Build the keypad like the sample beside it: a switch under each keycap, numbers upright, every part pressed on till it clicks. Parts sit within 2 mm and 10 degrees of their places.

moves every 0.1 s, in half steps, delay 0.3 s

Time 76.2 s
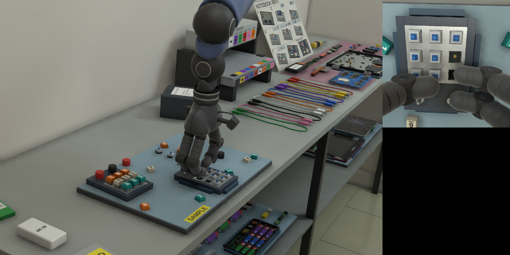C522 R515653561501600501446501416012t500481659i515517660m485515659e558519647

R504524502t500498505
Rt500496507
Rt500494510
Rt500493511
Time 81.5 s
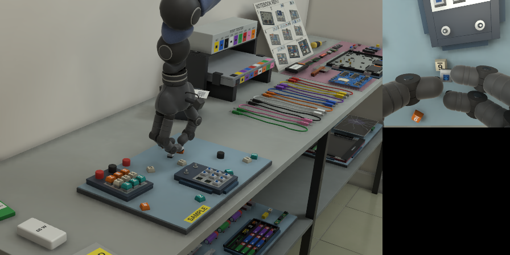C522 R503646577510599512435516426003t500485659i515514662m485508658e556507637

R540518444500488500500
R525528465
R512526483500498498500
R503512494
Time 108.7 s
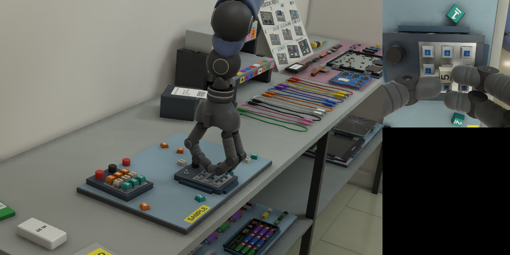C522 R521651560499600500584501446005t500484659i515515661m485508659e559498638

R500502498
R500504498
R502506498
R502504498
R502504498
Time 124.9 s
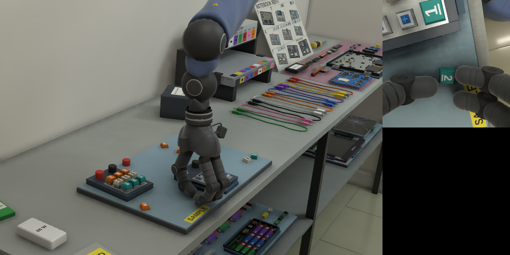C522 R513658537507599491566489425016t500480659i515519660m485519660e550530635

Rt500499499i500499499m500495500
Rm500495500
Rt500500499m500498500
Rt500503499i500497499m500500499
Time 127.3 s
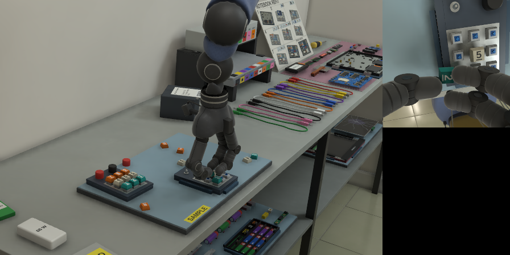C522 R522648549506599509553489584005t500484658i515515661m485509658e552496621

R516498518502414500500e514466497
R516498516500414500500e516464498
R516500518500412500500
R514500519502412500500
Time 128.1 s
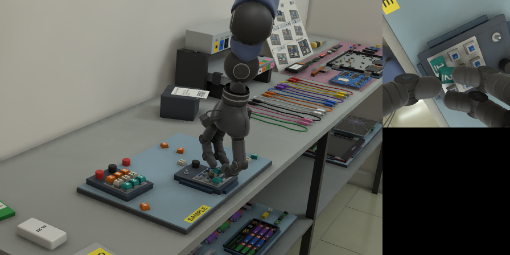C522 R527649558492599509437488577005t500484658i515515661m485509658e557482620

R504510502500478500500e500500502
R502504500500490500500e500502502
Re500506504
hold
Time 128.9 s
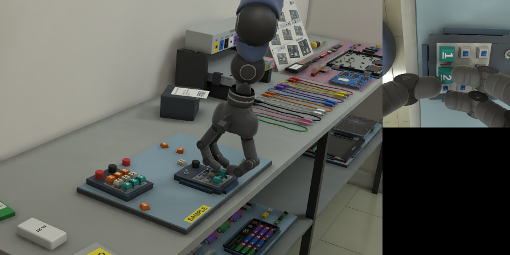C522 R529651560491599506416489553006t500483659i515514660m485509658e559481622

R500504500
R502504498
R502504498
R502504498t500504497i500495498
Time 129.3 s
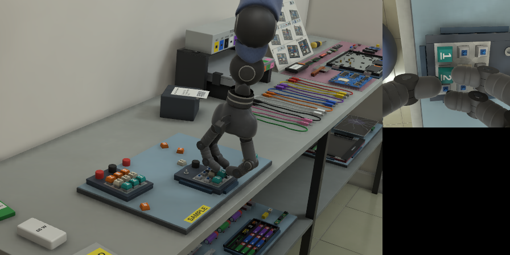C522 R528652560491599506419489558006t500483659i515514660m485509658e558483622

hold
hold
hold
Rt500502499i500497499
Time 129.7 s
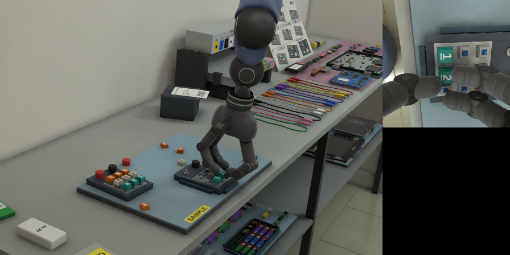C522 R529653560491599506419489558006t500483659i515515660m485509658e558484622

Rt500500501i500499500
Rt500498500i500501500m500502500
Rt500497500i500503500m500503500
Rt500497500i500504500m500504500
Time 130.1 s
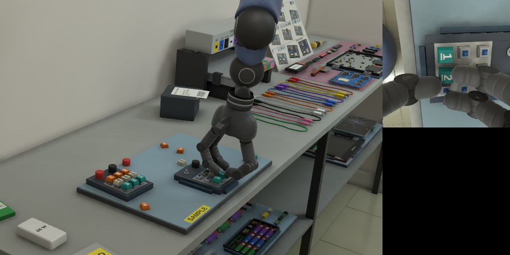C522 R529653560491599506419489558006t500483659i515515661m485509658e558484622

hold
hold
hold
hold
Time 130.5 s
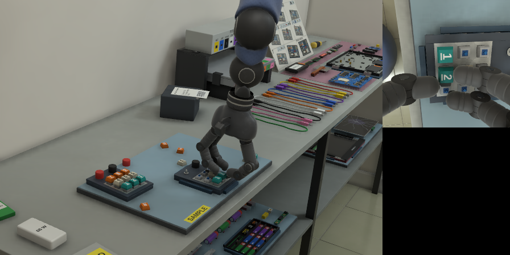C522 R529653560491599506419489558012t500480659i515518661m485512658e558484622

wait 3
R502494496
R504486496
R504484496500520500500i500499500m500503501
R502490498500554500500t500501499m500504501
R502496496500578500500e490520505
R504500496500586498500
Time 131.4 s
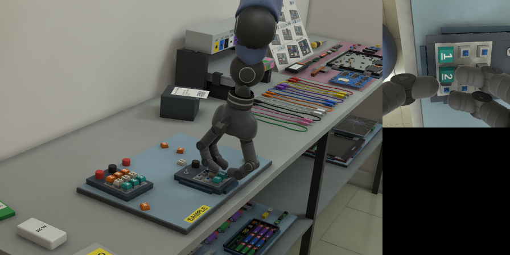C522 R529651560491599506420489559013t500480659i515518661m485513658e558483622

R504500496500588500500m500501501e491526509
R504498498500588500500
R506498497500588500500
R506498497500588500500e496530523
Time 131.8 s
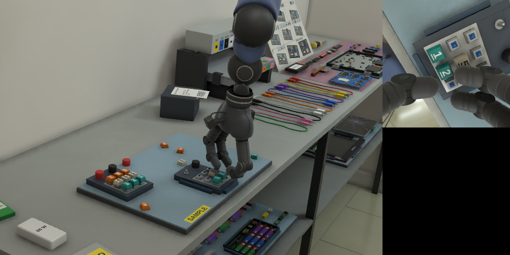C522 R530651560496599510462490592013t500481658i515518660m485516659e557487624

R506498497500588500500
R506498495500588500500
R504500498500588500500e504532534
R506500497500588500500
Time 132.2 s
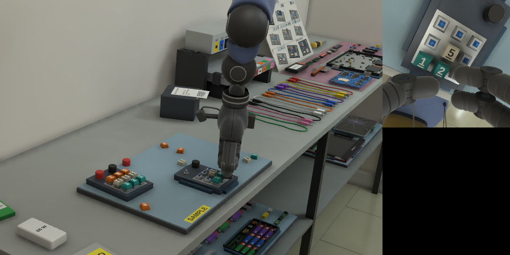C522 R531651560503599510524490596013t500481658i515517660m485517660e556493628

R506498497500588500500
R506498497500588500500
R506500497497576506500e515534545
R506500497494556517500
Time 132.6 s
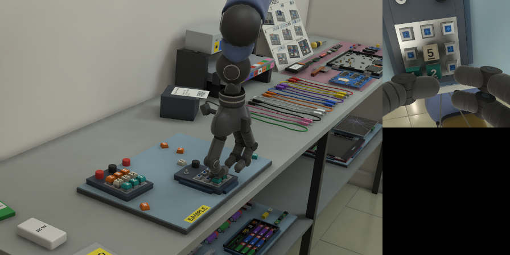C522 R532651559508599507577489563013t500481658i515517660m485517660e557500636

R504504498494534519500
R502510498497514512500
R498518496
R495522494
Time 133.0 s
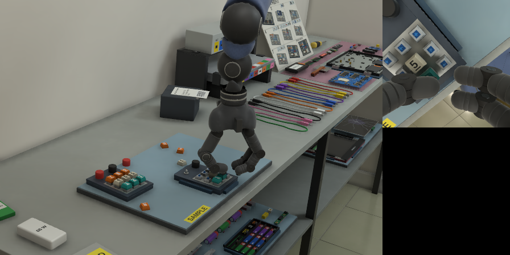C522 R533651559503600500598497519013t500481658i515517660m485517660e561505645

R496522496
R500518498t500497505
Rt500495507
Rt500494508
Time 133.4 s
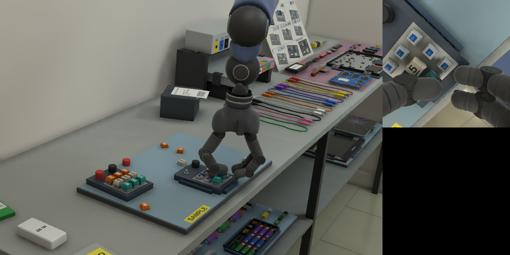C522 R531654559499600500599501516010t500485654i515517660m485517660e560507645

Rt500493509
R506502499502498496500t500490511i500501500m500502500
R506478503502496498500t500488511
R512468517502484500500t500488510
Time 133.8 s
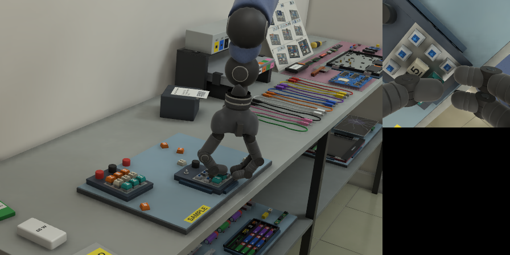C522 R531654559498600499599502516009t500486653i515517660m485517660e560507646

R520474538500468500500t500491505e536464536
R534482559498450502500t500502497
R542488576498438504500t500506495
R547490584499432506500t500506495
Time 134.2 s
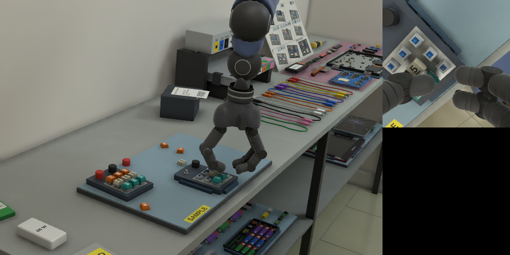C522 R533649563499600500596501527022t500473665i515518661m485518660e564502649

R547494586496430504500e585486586
R545500586496430504500e589490585
R545502588496430502500t500501499
R542506580496434502500e595522587
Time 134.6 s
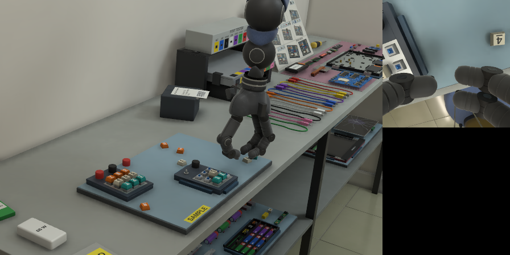C522 R542648580495600496573506568017t500479659i515518661m485519660e580498665

R535508569496442502500e594554591
R527518551498458500500e575578579
R517534532500474500500e544576554
R507536513500488500500
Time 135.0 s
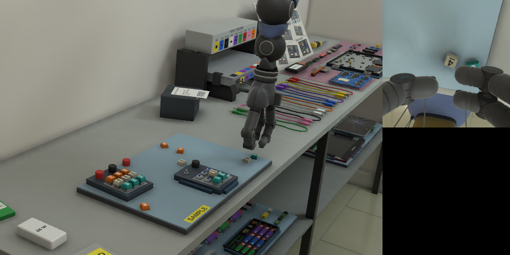C522 R551649597496599490534511593016t500480658i515518661m485519660e599501683

R502518502
R502502496502498500500
hold
R502498498500500500500
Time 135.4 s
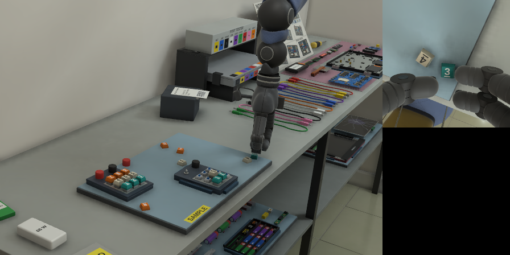C522 R553655602497599488523512597016t500480658i515518661m485519660e605512690

hold
hold
R500508496
R500518496
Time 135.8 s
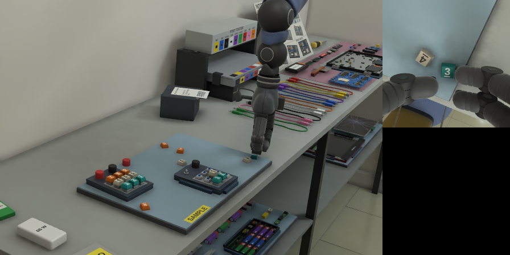C522 R553655602497599489522512597016t500480658i515518661m485519660e605512690

R500516496
R500508498
hold
hold
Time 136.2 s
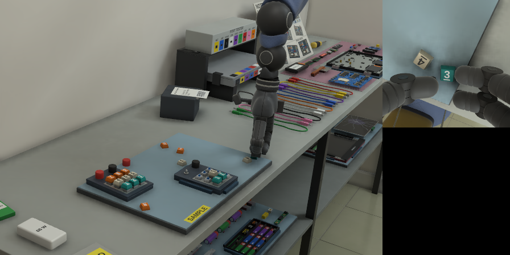C522 R553658602498599489522512597016t500480658i515518661m485519660e603514689

hold
Rt500505500i500494500m500495500
hold
Rm500495500
Rt500499500i500499499m500495500
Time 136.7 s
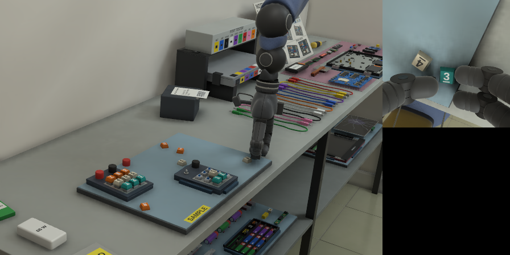C522 R553658602497599489522512597014t500481658i515518661m485518660e603515689

Rm500495500
Rm500495500
Rm500500499
Rt500503499i500498499m500499499
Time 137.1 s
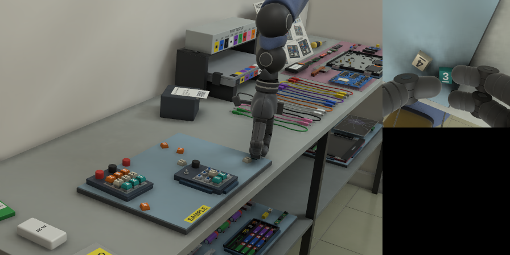C522 R553658602497599489522512597008t500483659i515514660m485512660e603514689

Rt500504500i500497500m500497500
Rt500501500i500500501m500500501
Rt500502499i500498499m500500499
Rt500504498i500497498m500499499
R500480496
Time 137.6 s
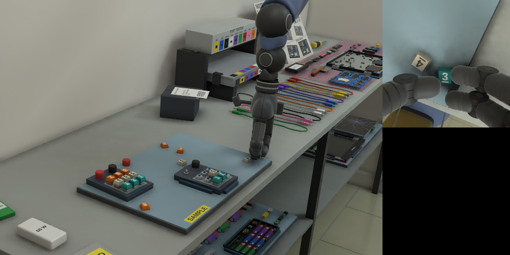C522 R553658602497599489522512597006t500483659i515514660m485509660e603514689

R499446492i500496498m500498499
R489434475500504500500t500504498i500495498
R477454450500512500500e469472473
R462480426500520500500m500499500e435486452
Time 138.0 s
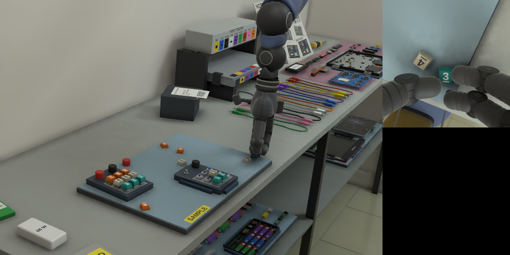C522 R553654602497599489522512597005t500484659i515515660m485508659e605511689

R450492405500524500500
R445496395500526500500
R447498393500526500500
R449502401500524500500e416514428
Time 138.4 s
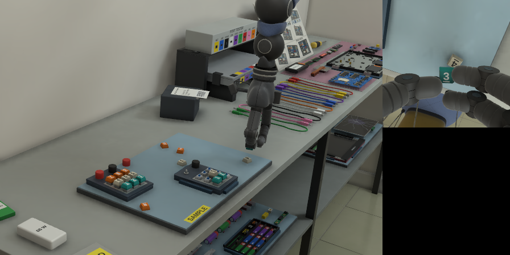C522 R546648588496599489534511593004t500484659i515515661m485507659e592507680

R457506412500522500500e429516435
R467510435500516502500e451516455
R482514462498510502500
R494512483
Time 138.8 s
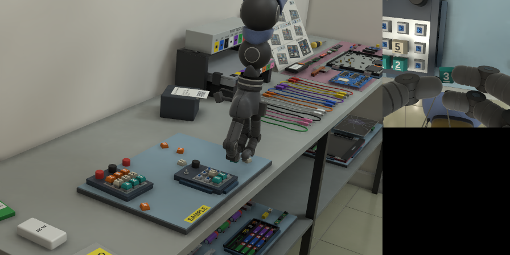C522 R535648568495599491550511586004t500484659i515515661m485506659e574510664

Ri500493497
hold
hold
R500498498
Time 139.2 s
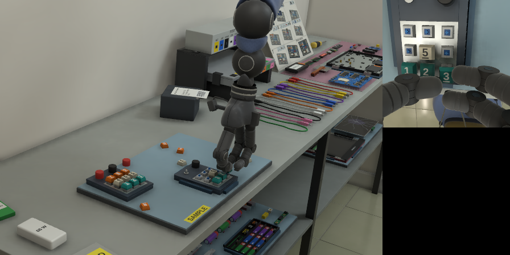C522 R532651563494599490554512583004t500484659i515515661m485506659e570512660

R500500496502504500500
R500502496502506500500
R500504496500504500500
R500504498
R500502498
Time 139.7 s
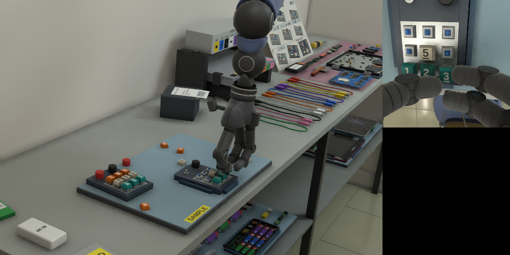C522 R532651563494599491555511583004t500484659i515515661m485506659e569513659

R500502498
hold
hold
hold
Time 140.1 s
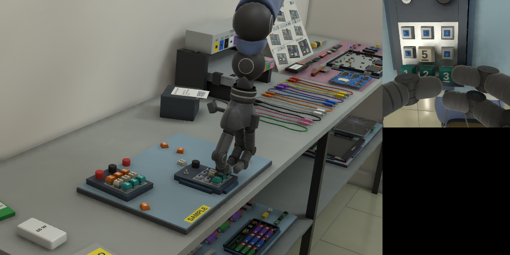C522 R532652563494599490556511582004t500484659i515515661m485506659e569514660

Rt500503499i500495498
Rt500501499i500498499
Rt500499500i500501500m500501500
Rt500498500i500503500m500503500
